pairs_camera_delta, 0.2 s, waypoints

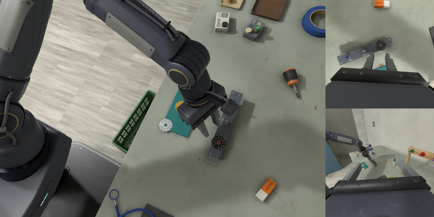R -210 299 270, 84 -48 27, 55 74 -38, 110. L 124 48 609, 34 60 72, -75 63 -17, 32. Camera 677, -9 -37 -93

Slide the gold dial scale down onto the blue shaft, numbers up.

R: position x=+0 y=+0 z=+1 rotation rx=+0.0 ry=+0.1 rz=+0.0 | L: position x=-29 y=-32 z=+27 rotation rx=-0.7 ry=+0.0 rz=-0.5
